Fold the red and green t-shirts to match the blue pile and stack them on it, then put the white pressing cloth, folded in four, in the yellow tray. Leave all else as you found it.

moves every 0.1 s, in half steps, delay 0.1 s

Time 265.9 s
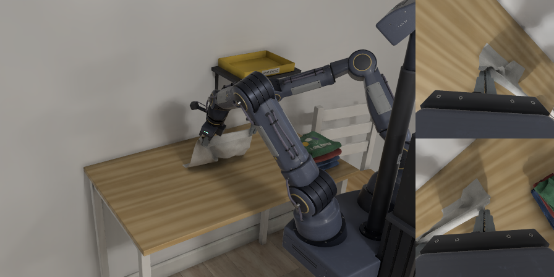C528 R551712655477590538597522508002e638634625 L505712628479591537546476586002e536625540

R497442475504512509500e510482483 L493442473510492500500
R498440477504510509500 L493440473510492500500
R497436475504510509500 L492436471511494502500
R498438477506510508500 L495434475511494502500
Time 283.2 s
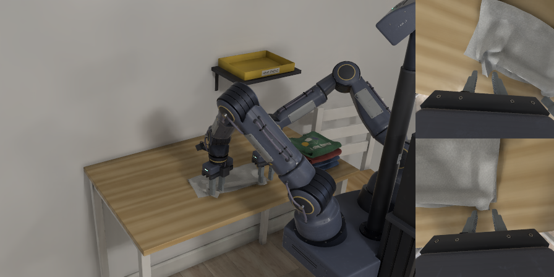C528 R562746618499600501590500544033e628647633 L515746598499600501574500567033e526633541

R503506501 L503508501500502500500
R501514502499498498500 L503516501500504500500
R501520502 L503520501499504498500
R502518503 L504518502497504499500
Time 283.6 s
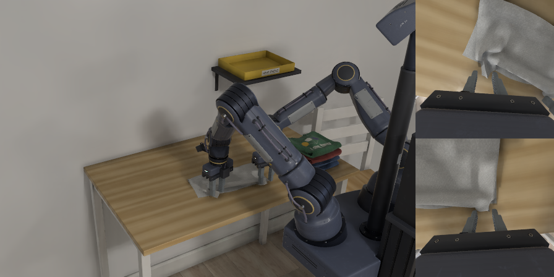C528 R562748618500600501590500544033e627648633 L515748598499600501575500566033e525634542

R501510502498500501500 L503510501
L503502501
hold
hold
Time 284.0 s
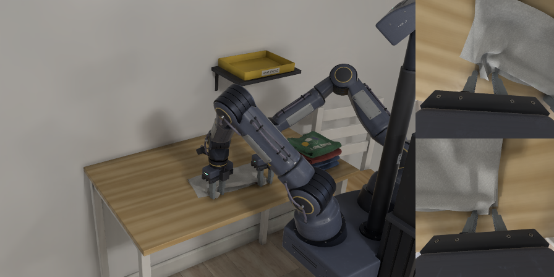C528 R562751619500600500589500545033e627650634 L516751598500600500576500565033e524636544

hold
R503500501 L502500499
R503502501
L502502499
R502502499 L502502499
L502502499
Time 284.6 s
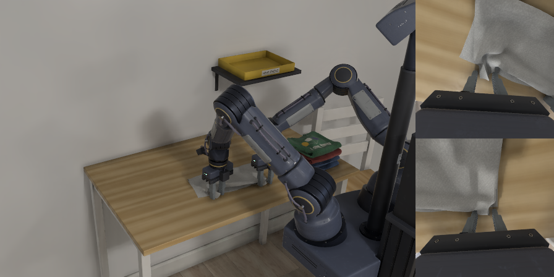C528 R562751619500600500589500545033e627650634 L516751598500600500576500565033e523636544

L502504499
hold
hold
R502502499500500500497 L502502499500500500497
hold
R503500501500500500492 L502502499500500500492
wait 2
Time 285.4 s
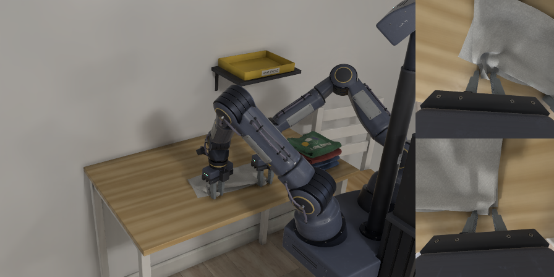C528 R562751619499600500589501545032e627650634 L516751598500600501576499565025e523636544

hold
R502500499502500499496 L501500497498500501496
hold
L502502499
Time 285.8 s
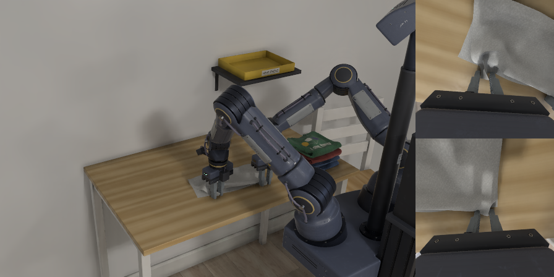C528 R562751619499600500589500545021e627650634 L516751598500600501576499565021e523636544

R503502501
R503502501500500500496 L502502499500500500496
hold
R504500499 L501500497
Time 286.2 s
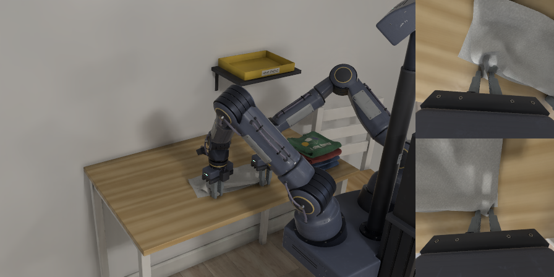C528 R562751619499600501589500545017e626650634 L516751598500600501576499565018e523636544

L501502497498500501500
hold
R502502499
hold
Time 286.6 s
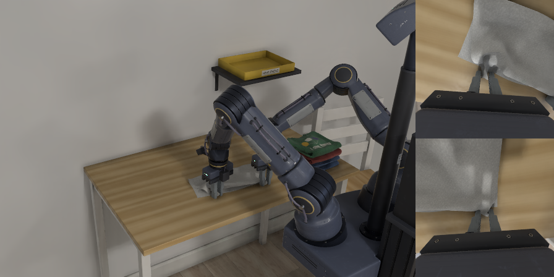C528 R562751619500600501589500545017e627650634 L516751598500600501576500565017e523636544

hold
R502500499
hold
hold
hold
hold
R502502499
hold
hold
R502500499
hold
hold
hold
hold
R503502501
hold
hold
R502500499
hold
hold
hold
hold
R502502499
hold
hold
R503500501
hold
hold
R502502499
hold
hold
hold
R502500499
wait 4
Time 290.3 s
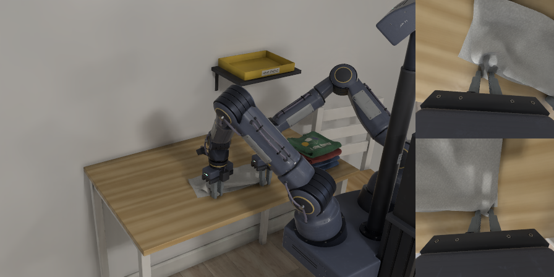C528 R562751619500600501589500545017e626650634 L516751598500600501576500565018e523636544

R502502499
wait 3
R503500501
hold
R502502499499500498495 L501500497498500501495
hold
L502502499
R503500501
hold
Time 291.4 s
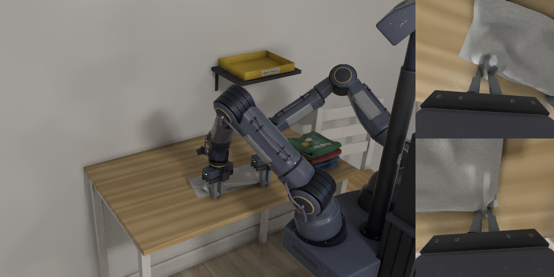C528 R562751619500600500589500545013e626650634 L516751598500600500576500565017e523636544

hold
R502502499500500500494 L501502497500500500494
R502502499500500500494 L501502497500500500494
R503500498500500500495
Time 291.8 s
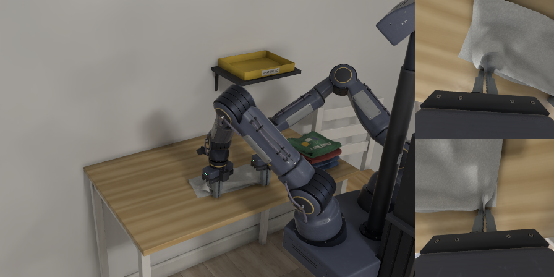C528 R562751619500600500589500545004e626650634 L516751598500600501576500565005e523636544

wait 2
R502502499 L502500499
hold
L502502499
R503500501
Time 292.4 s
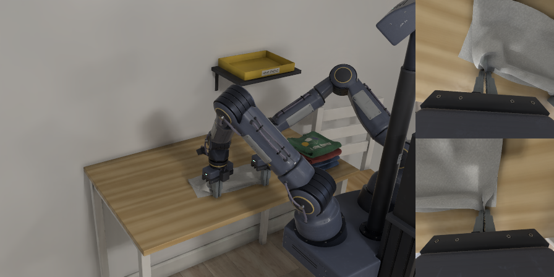C528 R562751619500600500589500545002e626650634 L516751598500600501576500565005e523636544

hold
R502502499
hold
hold
R502500499
hold
hold
R502502499
L502500499
hold
R502500499 L502502499
hold
hold
hold
R502502499
hold
L502500499
R503500501
L502502499
hold
R502502499
hold
hold
R502500499
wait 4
R502502499 L502500499
hold
L502502499
R502500499
hold
hold
hold
R503502501
hold
hold
R502500499 L502500499
hold
L502502499
hold
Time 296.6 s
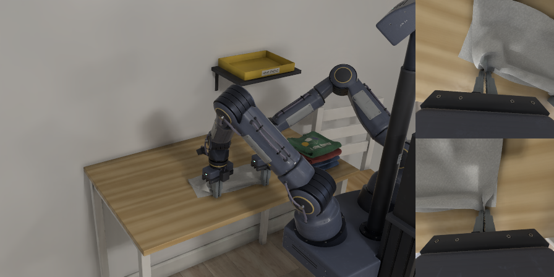C528 R562751619500600500589500545002e626650634 L516751598500600501576500565005e523636544

R503502501
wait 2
R502490503501502502500 L497488499500502500500
R502476506504504502500 L491476501503504501500
R500466510505504504500 L487468506504504502495
R499466513505502504500 L487464509504504502500
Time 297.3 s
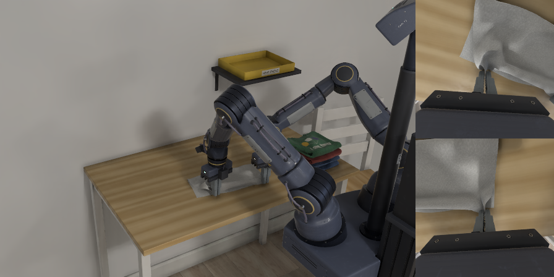C528 R562748620499600502590500543002e627649633 L514748598499600502577499563004e524635542

R496466519504502502500 L486464515504504502500
R494464523504502502500 L484464519505506504500
R493462529507502503500 L477462523503506505500
R491462533507502503500 L473460528503506505500
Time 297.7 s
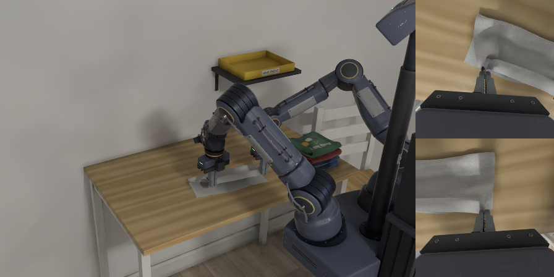C528 R560741624496600505591501542002e630645632 L511741602498600505580499560002e525633539

R489462537507502503500 L472460534506506505500
R491464540506502501500 L473464535506504505500
R491466543506502501500 L473466535503504505500
R489470544 L475468537502504503500
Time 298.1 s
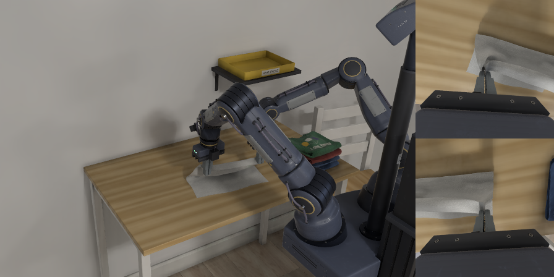C528 R557733632494599509591502542002e632643632 L505733610496600509583498556002e525633540

R487472545503502501500 L475470541502506503500
R487472548503504501500 L474470543503506505500
R486474551503504501500 L475472544502504506500
R486476551504502499500 L474474543501504504500
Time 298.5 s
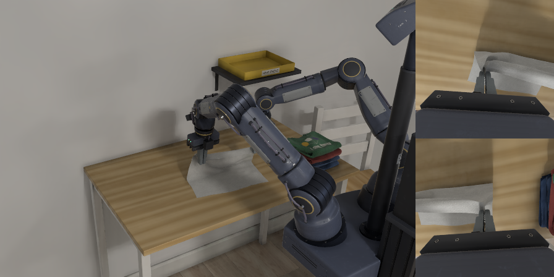C528 R553727641493599510591503540002e632644632 L500727619495599511585499552002e524635543

R495486535504502499500 L482486527
hold
L496496498
hold
